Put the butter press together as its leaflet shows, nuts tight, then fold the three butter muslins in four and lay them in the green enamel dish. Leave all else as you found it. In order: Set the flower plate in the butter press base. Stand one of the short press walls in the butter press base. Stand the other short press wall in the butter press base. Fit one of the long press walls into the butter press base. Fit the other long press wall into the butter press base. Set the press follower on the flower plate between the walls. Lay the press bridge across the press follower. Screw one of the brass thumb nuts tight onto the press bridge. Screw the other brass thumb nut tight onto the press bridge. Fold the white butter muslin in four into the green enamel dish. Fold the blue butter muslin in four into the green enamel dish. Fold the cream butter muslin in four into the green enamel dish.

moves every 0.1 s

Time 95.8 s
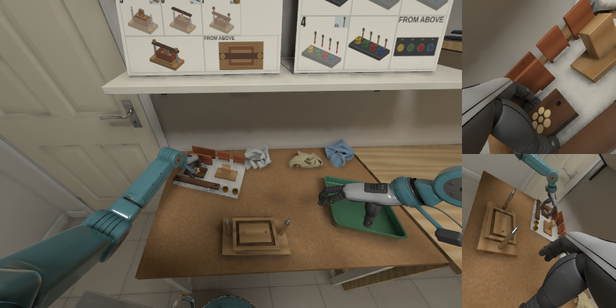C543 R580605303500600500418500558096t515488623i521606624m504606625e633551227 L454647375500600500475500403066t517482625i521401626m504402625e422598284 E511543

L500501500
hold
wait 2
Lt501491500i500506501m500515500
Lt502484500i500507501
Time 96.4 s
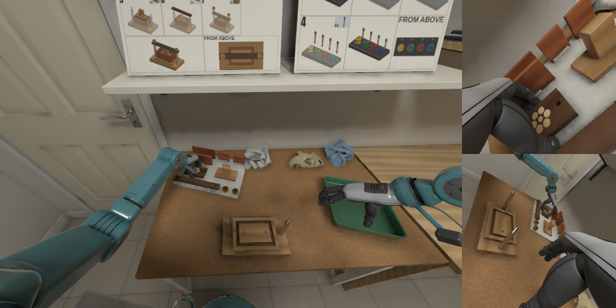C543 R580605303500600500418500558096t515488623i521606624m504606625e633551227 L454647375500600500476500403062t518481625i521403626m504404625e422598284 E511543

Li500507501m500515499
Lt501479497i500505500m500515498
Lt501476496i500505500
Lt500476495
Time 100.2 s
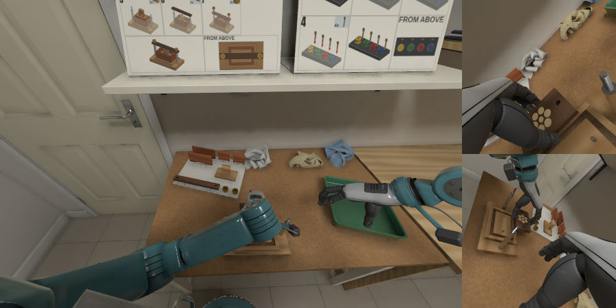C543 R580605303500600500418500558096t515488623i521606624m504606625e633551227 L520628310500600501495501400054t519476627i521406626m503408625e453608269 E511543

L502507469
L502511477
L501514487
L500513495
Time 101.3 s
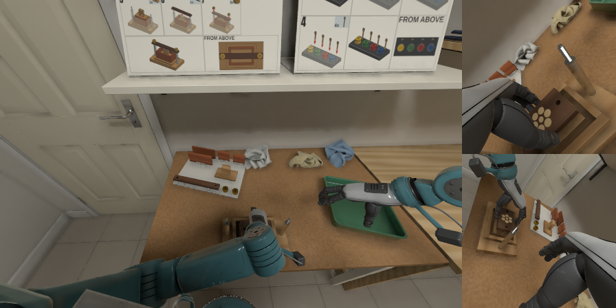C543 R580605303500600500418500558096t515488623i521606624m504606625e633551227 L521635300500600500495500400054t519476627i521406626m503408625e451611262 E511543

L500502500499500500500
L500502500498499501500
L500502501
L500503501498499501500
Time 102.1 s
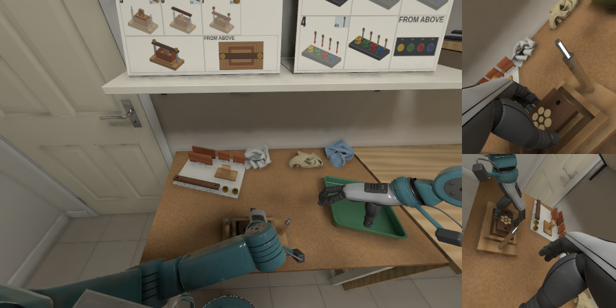C543 R580605303500600500418500558096t515488623i521606624m504606625e633551227 L521637300499600496496496400054t519476627i521406626m503408625e452611262 E511543

hold
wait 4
L500501500
hold
L500502500
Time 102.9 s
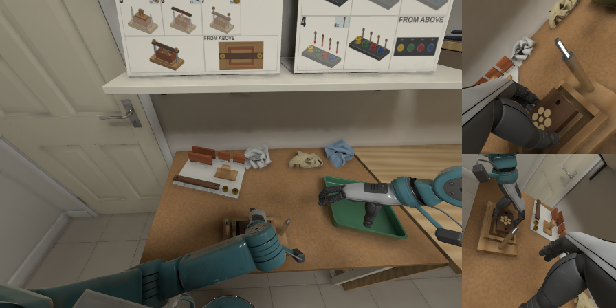C543 R580605303500600500418500558096t515488623i521606624m504606625e633551227 L521637300499600496496496400054t519476627i521406626m503408625e452611262 E511543

L500502500
L500502500
hold
L500502500
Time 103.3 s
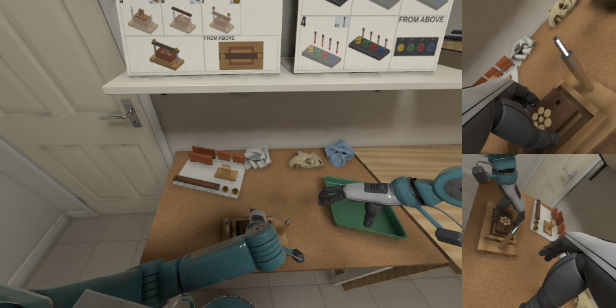C543 R580605303500600500418500558096t515488623i521606624m504606625e633551227 L521638300499600496496496400054t519476627i521406626m503408625e452611261 E511543

hold
L500502499
L500502499
L500502500
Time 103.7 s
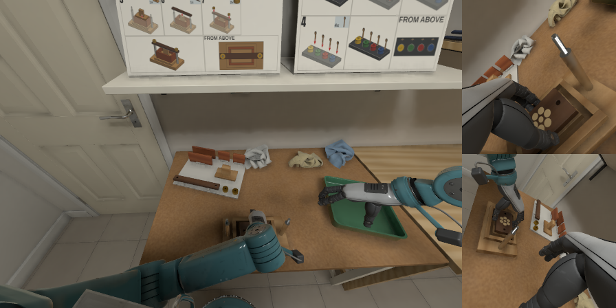C543 R580605303500600500418500558096t515488623i521606624m504606625e633551227 L521639300499600496496496400054t519476627i521406626m503408625e452611261 E511543

L500502500
L500502500499500500500
L500502500
hold
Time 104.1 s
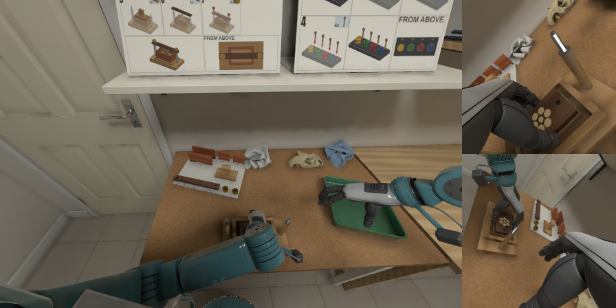C543 R580605303500600500418500558096t515488623i521606624m504606625e633551227 L521639300499600495496495400054t519476627i521406626m503408625e452611261 E511543

L500501500
L500502500
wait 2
R500500500 L500502500
hold
L500500500
hold
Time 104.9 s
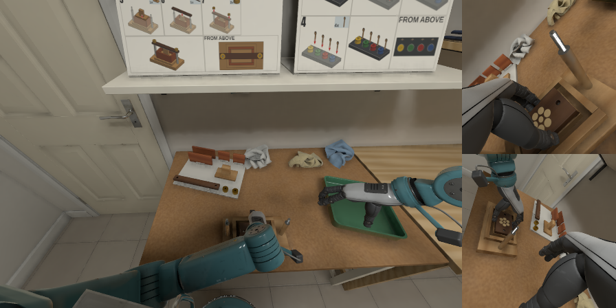C543 R580605303500600500418500558096t515488623i521606624m504606625e633551227 L521640300499600495496495400054t519476627i521406626m503408625e452611261 E511543

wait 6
L501501500
hold
L501502500
hold
L500503499
hold
hold
hold
hold
hold
L500502500
L500501500
hold
L501500500
hold
hold
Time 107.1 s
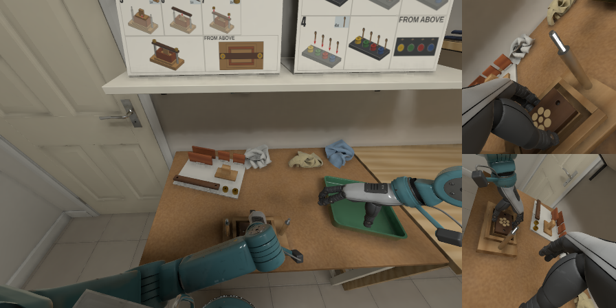C543 R580605303500600500418500558096t515488623i521606624m504606625e633551227 L521640300499600495496495400054t519476627i521406626m503408625e452611261 E511543

Lt496515498i500496500m500496500
Lm500493500
L500500499t497516498i500496500m500491500
Lt498510498i500499500m500495500
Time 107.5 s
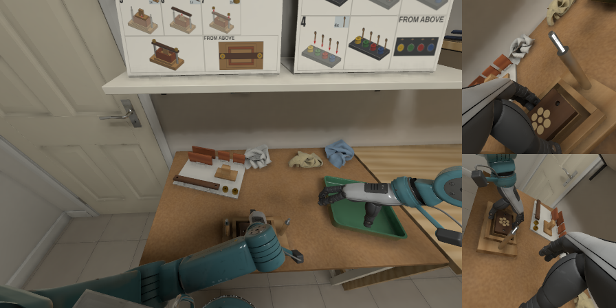C543 R580605303500600500418500558096t515488623i521606624m504606625e633551227 L521640299499600495496495400075t515491625i521402626m503400625e452611261 E511543

Lt499497500m501501500
Lt500491500i500501500m501504500
Lt500490500
Lt500493500
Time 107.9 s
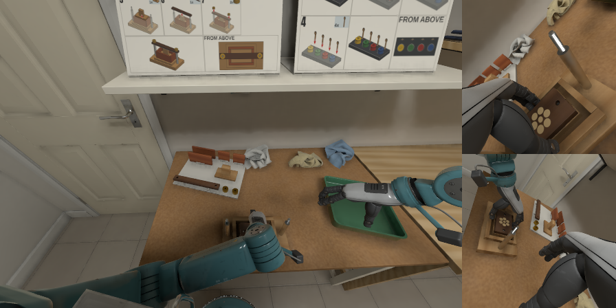C543 R580605303500600500418500558096t515488623i521606624m504606625e633551227 L521640299499600495496495400066t515484625i521403626m504403625e452611261 E511543

Lt500496500
Lt500497500
hold
hold
L500494500
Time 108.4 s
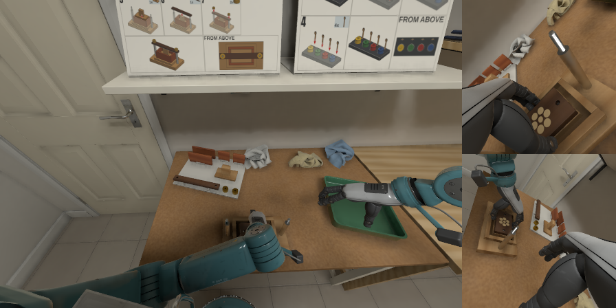C543 R580605303500600500418500558096t515488623i521606624m504606625e633551227 L521639299499600495496495400062t515481625i521403626m504404625e452611261 E511543

L500488500
L500485500e503497507
L500487500e502497509
Le501498507
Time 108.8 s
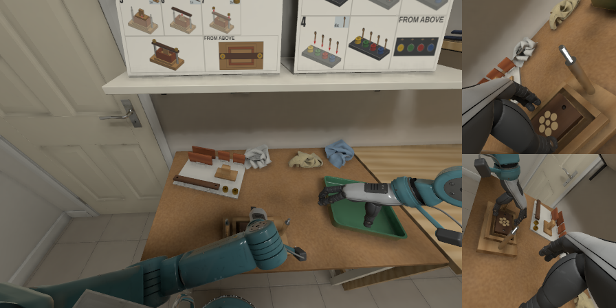C543 R580605303500600500418500558096t515488623i521606624m504606625e633551227 L521634299499600495496495400062t515480625i521403626m504404625e453610263 E511543

L500498500
hold
hold
L501495505t500501500i500501500m500503500
L501489511t500495500i500506500m500508500e502494514
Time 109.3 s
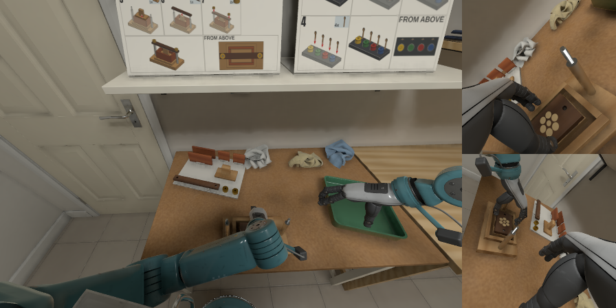C543 R580605303500600500418500558096t515488623i521606624m504606625e633551227 L521633300499600495496495400062t515481625i521403626m504404625e453610264 E511543

L501484518t500493500i500510500m500512500e502489524
L500482525i500509499m500512500e503488525
L499486533t500498500i500509499m500512500
L499491539t500498500i500510500m500512500
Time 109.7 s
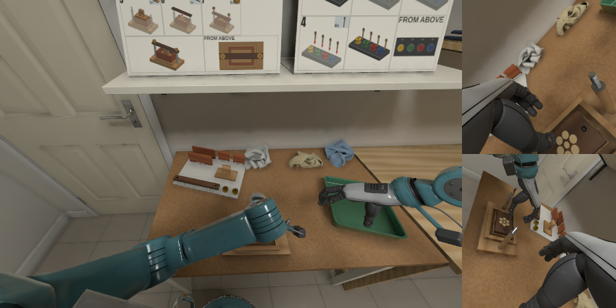C543 R580605303500600500418500558096t515488623i521606624m504606625e633551227 L521626310499600495496495400043t515474625i521415625m504419625e454605274 E511543

L499494543i500512500m500512500
L498496543i500512500m500511500
L495497542501501498500i500512500m500505500
L491497542501501497500i500505500m500503500
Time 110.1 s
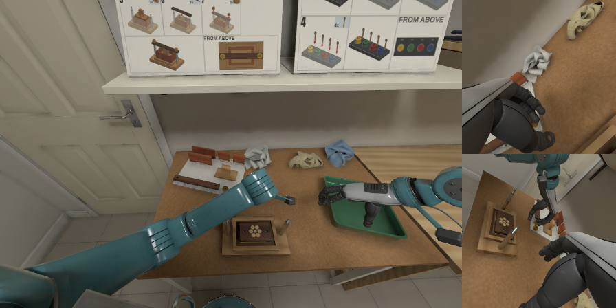C543 R580605303500600500418500558096t515488623i521606624m504606625e633551227 L520624329499600495496495400028t515473625i521429625m504432626e455601281 E511543

L487497541500502497500i501500500
L484497540500502496500i500502500e484491516
L481497539501503494500
L479497538501503494500i500503500
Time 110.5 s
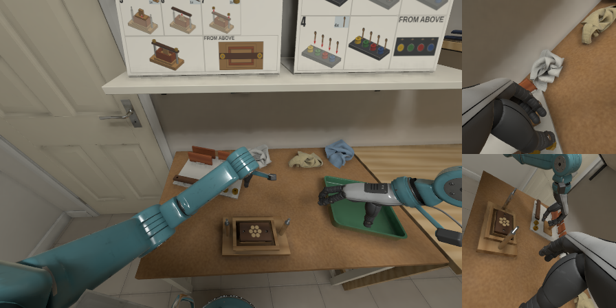C543 R580605303500600500418500558096t515488623i521606624m504606625e633551227 L513623346505600495492495400025t515473625i521432626m504433626e449597288 E511543

L477498536500504494500e478492512
L476498535500504493500e472488515
L474498536500504492500e473487514
L474498536500504492500e482491508
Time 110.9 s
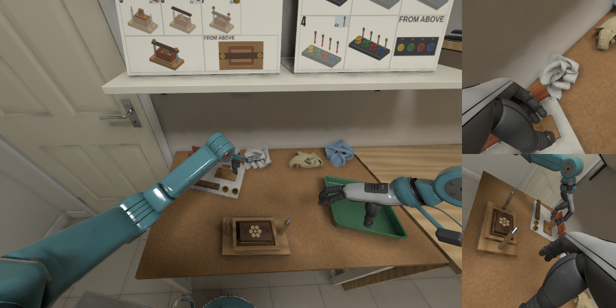C543 R580605303500600500418500558096t515488623i521606624m504606625e633551227 L503622361515599494486496401025t515473625i521433626m504433626e439592294 E511543

L474498535501503493500e489493506
L475498535501503493500
L474498535500504493500
L475498534500504493500
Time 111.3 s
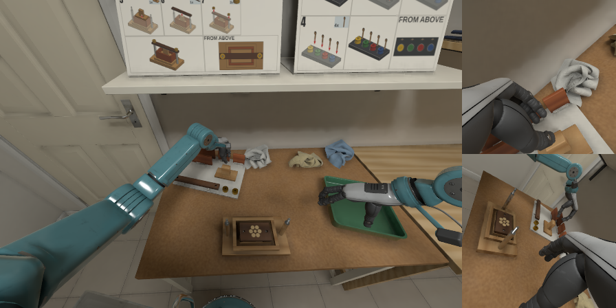C543 R580605303500600500418500558096t515488623i521606624m504606625e633551227 L493621376525597493480498402025t515473625i521433626m504433626e434588297 E511543

L478498530501503494500
L482499525501502495500
L487499519500502496500
L491499513500502497500
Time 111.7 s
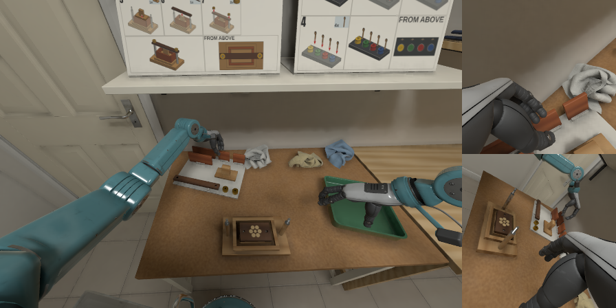C543 R580605303500600500418500558096t515488623i521606624m504606625e633551227 L485621387532594492476500403025t515473625i521433626m504433626e434582302 E511543

L495500507
hold
hold
hold
hold
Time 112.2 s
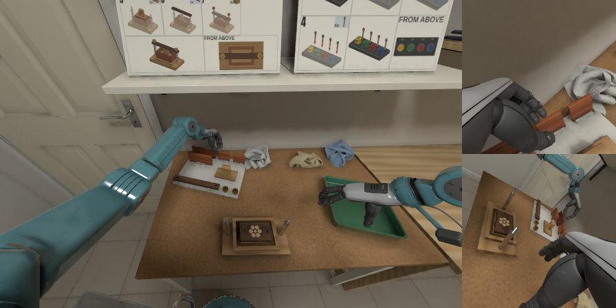C543 R580605303500600500418500558096t515488623i521606624m504606625e633551227 L484620389533594492475500403025t515473625i521433626m504433626e434580303 E511543

R500499500 L500499500
Re501504500 Le497506502
Re502507500 Le495512503
Re502510500 Le495515503
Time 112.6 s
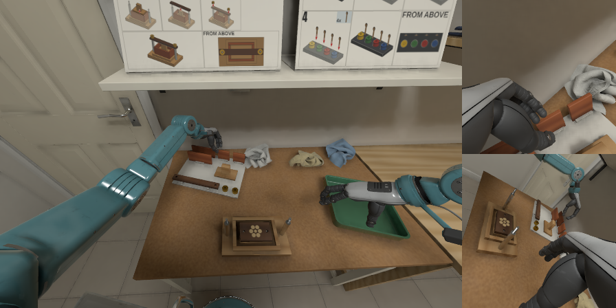C543 R580602302500600500418500558096t515488623i521606624m504606625e633549226 L484617388533594492475500403025t515473625i521433626m504433626e433580302 E511543

Re502510500 Le495515504
Re502512500 L500498500e495516505
R500499500e502513501 Le494518506
Re502514501 Le495519507
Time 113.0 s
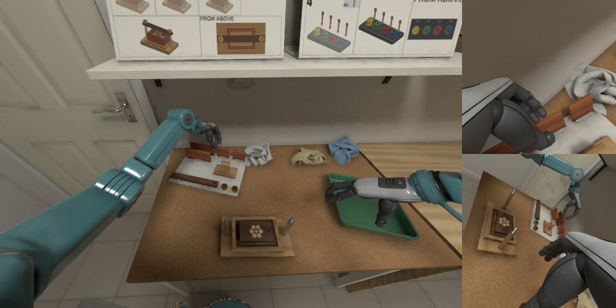C543 R579594299500600500418500558096t515488623i521606624m504606625e633546224 L483609385533594492475500403025t515473625i521433626m504433626e430579301 E511543

Re502515502 Le495519507
Re502515502 Le496518508
Re502515503 Le496518508
Re502516503 Le497518508
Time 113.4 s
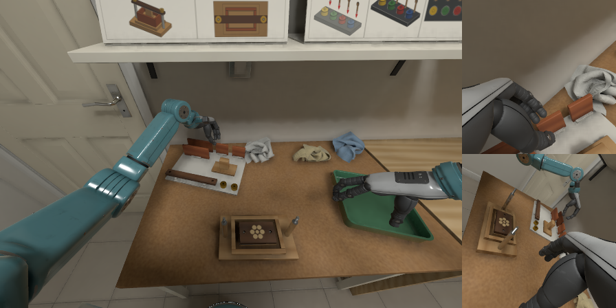C543 R579584295500600500418500558096t515488623i521606624m504606625e633543221 L482600381533594492475500403025t515473625i521433626m504433626e428578301 E511543

Re502515503 L500500500e497516508
R500500500e501513503 L500500500e498514508
Re501512503 Le498512507
R500501500e501510503 Le499509505
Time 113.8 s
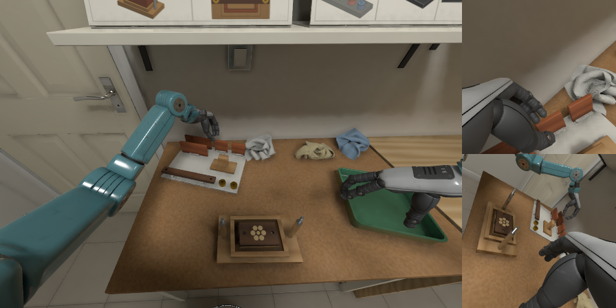C543 R578577291500600500418500558096t515488623i521606624m504606625e634542219 L482593378533594492475500403025t515473625i521433626m504433626e426577301 E511543

Re501507502 L500501500e499507504
R500501500 Le500504502
hold
hold
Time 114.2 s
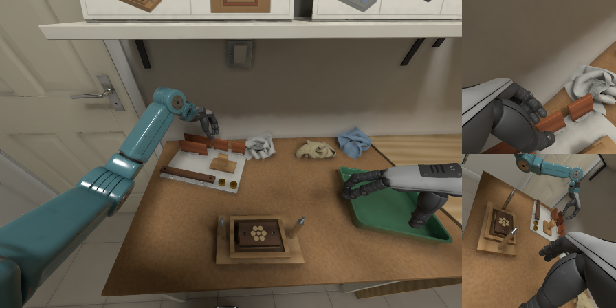C543 R578575291500600500418500558096t515488623i521606624m504606625e634542218 L482591377533594492475500403025t515473625i521433626m504433626e426577301 E511543

hold
hold
L501503504
L501505508499500499500
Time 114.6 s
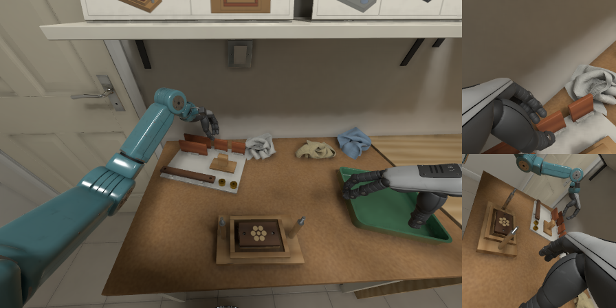C543 R578576291500600500418500558096t515488623i521606624m504606625e634542218 L482592378533594491475500403025t515473625i521433626m504433626e426577301 E511543

L502507512499500497500
L502509516499500496500
L502512518499500496500
L503514518499500496500
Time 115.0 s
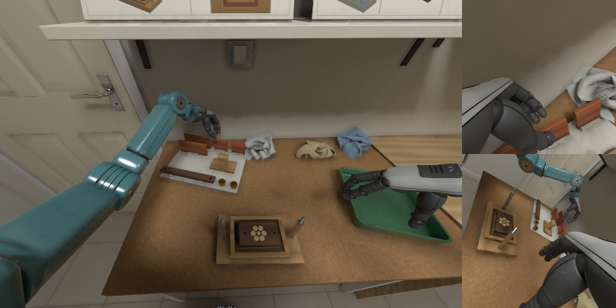C543 R578576291500600500418500558096t515488623i521606624m504606625e634542218 L483596385539592489475500403025t515473625i521433626m504433626e430574303 E511543

L502519514
L502522509500499498500
L500521504
L500517501
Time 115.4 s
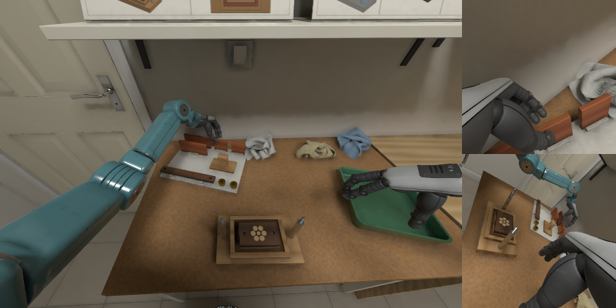C543 R578576291500600500418500558096t515488623i521606624m504606625e634542218 L483604388541591489475500403025t515473625i521433626m504433626e433574303 E511543

L500513500
L500510500
L500505500
hold
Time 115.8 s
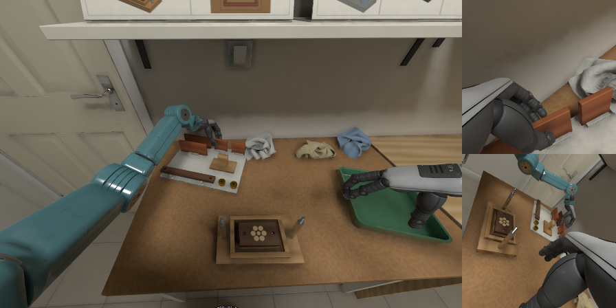C543 R578576291500600500418500558096t515488623i521606624m504606625e634542218 L484608388541591490475500403025t515473625i521433626m504433626e434576303 E511543

L500500500
hold
Lt500497500i500503500m500503500
Lt500495500i500505500m500506500
Lt500495500i500506500
Lt500495500i500506500m500506500
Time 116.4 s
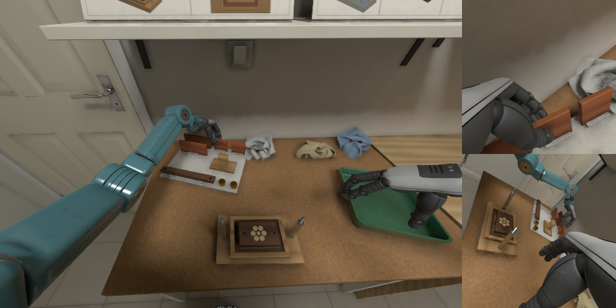C543 R578576291500600500418500558096t515488623i521606624m504606625e634542218 L484608388541591490475500403016t515469625i521438626m504438626e434576303 E511543

Lt500495500i500506500m500506500
Lt500495500i500506500m500506500
Lt500495500i500506500m500506500
Lt500495499i500504499m500502499
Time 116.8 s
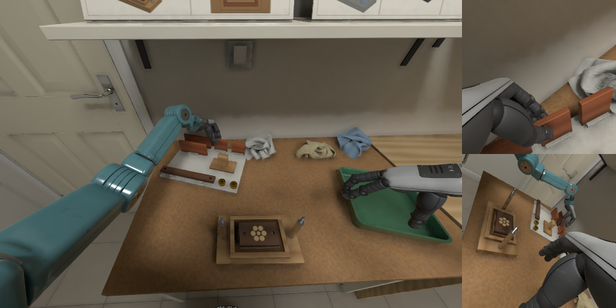C543 R578576291500600500418500558096t515488623i521606624m504606625e634542218 L484608388541591490475500403007t515465625i521443626m504443626e434576303 E511543

Lt502483494i499510496m501505497
Lt503472488i498516492m501508495
Lt503470486i498519491m501510495
Lt503470486i499521490m500511494
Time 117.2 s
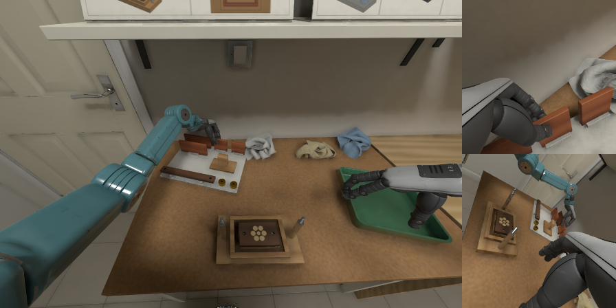C543 R578576291500600500418500558096t515488623i521606624m504606625e634542218 L484608388541591490475500403004t515463624i519444626m504444625e434576303 E511543

Lm500511495
hold
hold
L500494500
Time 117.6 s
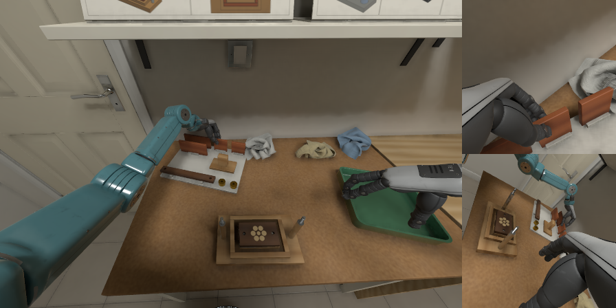C543 R578576291500600500418500558096t515488623i521606624m504606625e634542218 L484608388541591490475500403004t515463624i520444626m504444625e434576303 E511543

L500486500
L500476500
L500470499500501500500
L502465495500503500500
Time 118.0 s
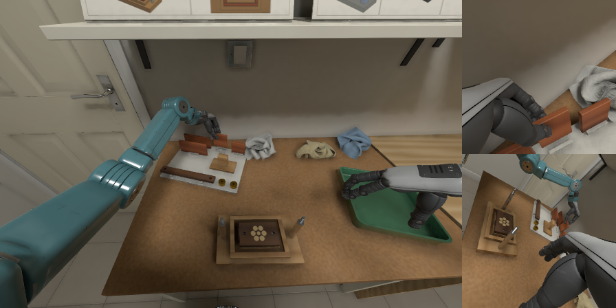C543 R578576291500600500418500558096t515488623i521606624m504606625e634542218 L484599388541591489475500403004t515463624i520444626m504444625e433573304 E511543

L503465490500506500500
L505475482500510500500
L506487476499513500500
L507497473499515500500
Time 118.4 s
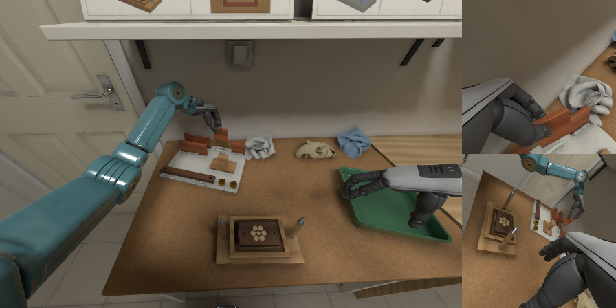C543 R578576291500600500418500558096t515488623i521606624m504606625e634542218 L485588381539591484463500407004t515463624i520444626m504444625e431571305 E511543

L508499473500515500500
L508500473500515500500
L508501473499515500500
L508501473499515500500
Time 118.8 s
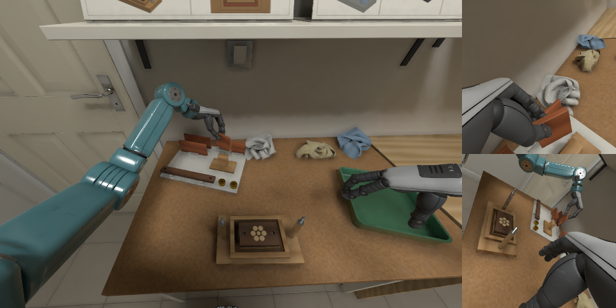C543 R578576291500600500418500558096t515488623i521606624m504606625e634542218 L489588369534591476443500418004t515463624i520444626m504444625e429575303 E511543

L508501473500515500500
L508500473500515500500
L508500472499515500500
L508500472499515500500
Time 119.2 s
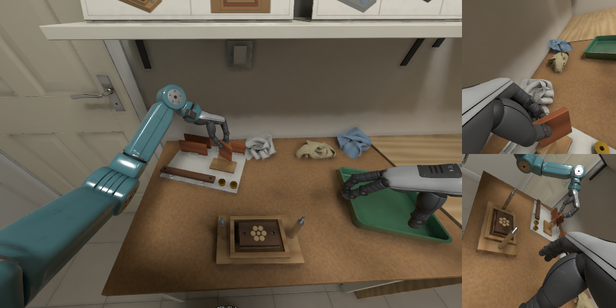C543 R578576291500600500418500558096t515488623i521606624m504606625e634542218 L492588357528591469426500432004t515463624i520444626m504444625e429577301 E511543

L508500473500515500500
L509500473500515499500
L509501473499515500500
L508501473499515500500
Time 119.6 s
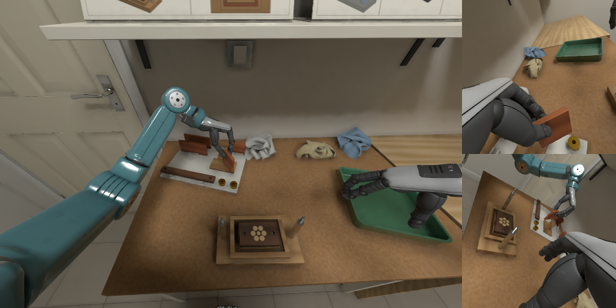C543 R578576291500600500418500558096t515488623i521606624m504606625e634542218 L495588345521591463413500450004t515463624i520444626m504444625e429579300 E511543

L508500472500515500500
L508500472500515500500
L509500472499515500500
L509500472499515500500
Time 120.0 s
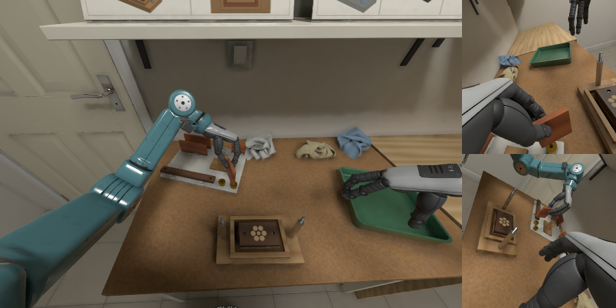C543 R578576291500600500418500558096t515488623i521606624m504606625e634542218 L499588333512591460404500471004t515463624i520444626m504444625e431581299 E511543

L508501471500514500500e499501500
L508502467500514500500e494500500
L507503464499513500500e496504497
L506504462499511500500
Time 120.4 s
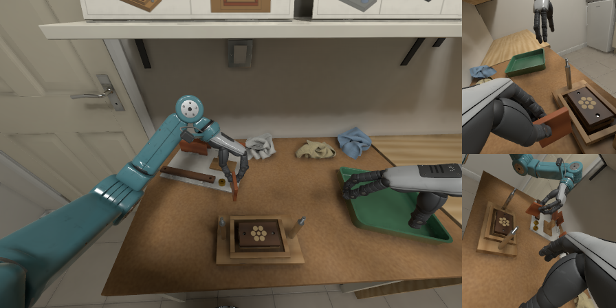C543 R578576291500600500418500558096t515488623i521606624m504606625e634542218 L502589319503591458400499491004t515463624i520444626m504444625e430582298 E511543

L505506460499508500500
L503508460
L501509462
L500510467500501500500
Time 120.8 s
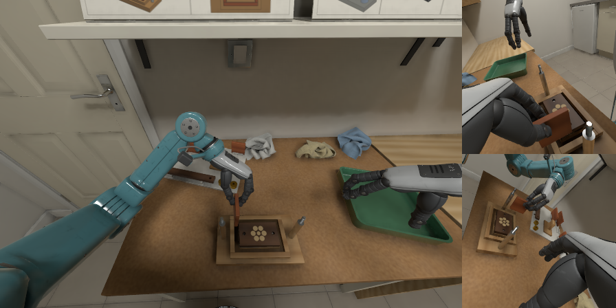C543 R578576291500600500418500558096t515488623i521606624m504606625e634542218 L503592302500591458400499498004t515463624i520444626m504444625e428589293 E511543

L500510474
L501511483
L500511491
L500507496
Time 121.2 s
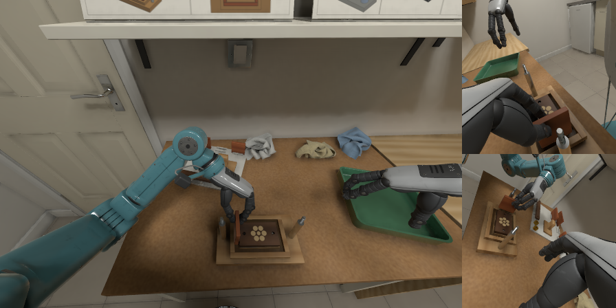C543 R578576291500600500418500558096t515488623i521606624m504606625e634542218 L503597294500591458400499499004t515463624i520444626m504444625e426593289 E511543

L500502499
hold
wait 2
L500500500500500499500
hold
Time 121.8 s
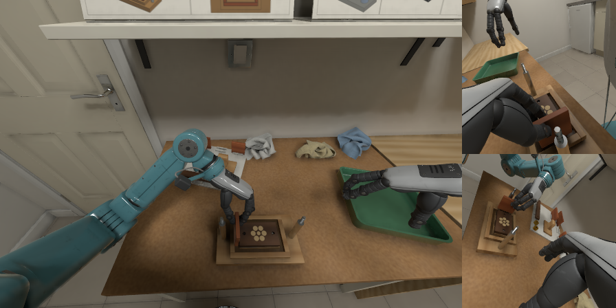C543 R578576291500600500418500558096t515488623i521606624m504606625e634542218 L503597293500591458400500499004t515463624i520444626m504444625e426593288 E511543

L500501501500500499500
L500501501500500498500
hold
L499501500500500498500
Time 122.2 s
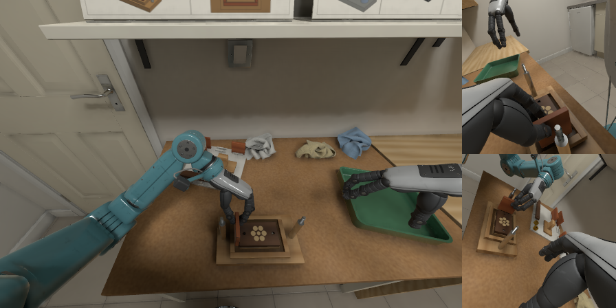C543 R578576291500600500418500558096t515488623i521606624m504606625e634542218 L503598294502591458400502499004t515463624i520444626m504444625e426594287 E511543

L499501501500501498500
L499501501500501498500
L500502500500500498500
L500503500
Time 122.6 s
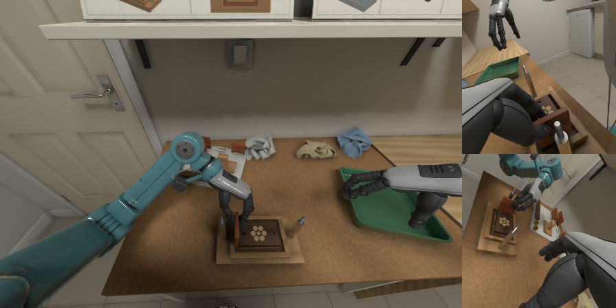C543 R578576291500600500418500558096t515488623i521606624m504606625e634542218 L503598294505590458400505500004t515463624i520444626m504444625e425594286 E511543

L500504500500500499500
L500504500
L500503500
L500502500
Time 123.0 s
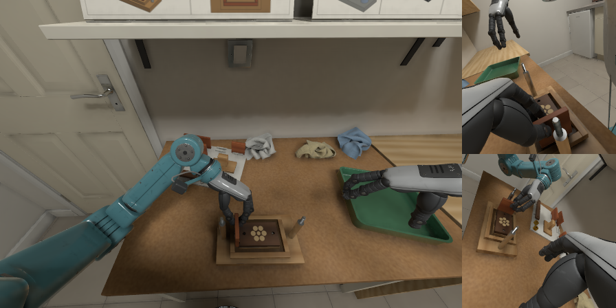C543 R578576291500600500418500558096t515488623i521606624m504606625e634542218 L503600294506590458400506500004t515463624i520444626m504444625e424595285 E511543

hold
hold
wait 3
L500501500500501500500
L500501500500501501500
